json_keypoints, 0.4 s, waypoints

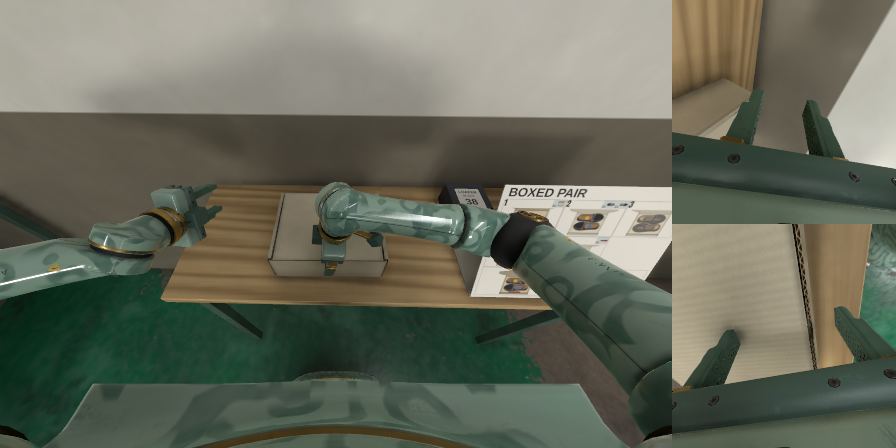R 418 19 883, 16 13 -98, -99 0 -16, 100. L 492 285 996, 89 -16 -43, 44 0 90, 42. Base. Head 0 53. Camera 136 0 1377, 60 0 -80, 0 -100 0
{"right": {"points": [398.4, 2.6, 999.9, 477.1, 18.5, 892.4, 359.0, 18.6, 872.7]}, "left": {"points": [385.1, 303.9, 1047.7, 505.3, 285.1, 1023.7, 477.9, 285.2, 967.6]}, "base": [0.0, 0.0, 0.000], "head": [0.000, 0.931]}

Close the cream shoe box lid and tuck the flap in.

{"right": {"points": [398.3, 2.7, 1005.9, 477.0, 18.4, 898.4, 359.0, 18.7, 878.7]}, "left": {"points": [385.0, 303.6, 1047.2, 505.3, 285.5, 1022.9, 477.7, 285.2, 966.9]}, "base": [-0.5, 0.0, 0.000]}
